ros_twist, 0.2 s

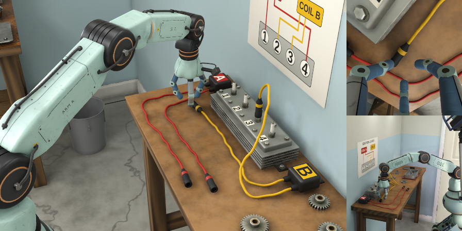R 560 343 49, 0 1 -100, -98 -20 -1, 46, tips 0 -31 147, 27 15 147, -27 15 146. Base. Camera 31 -821 859, 31 76 -57, 92 -40 -3

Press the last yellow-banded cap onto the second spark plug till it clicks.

twist: {linear: {x: 0.000, y: 0.000, z: 0.000}, angular: {x: 0.00, y: 0.00, z: 0.00}}
gripper: {position: 0.046}
thumb: {thumb_x: 0.000, thumb_y: 0.000, thumb_z: 0.000}
index: {index_x: 0.000, index_y: 0.000, index_z: 0.000}
middle: {middle_x: 0.000, middle_y: 0.000, middle_z: 0.000}
cmd_vel: {linear: {x: 0.000, y: 0.000}, angular: {z: 0.00}}
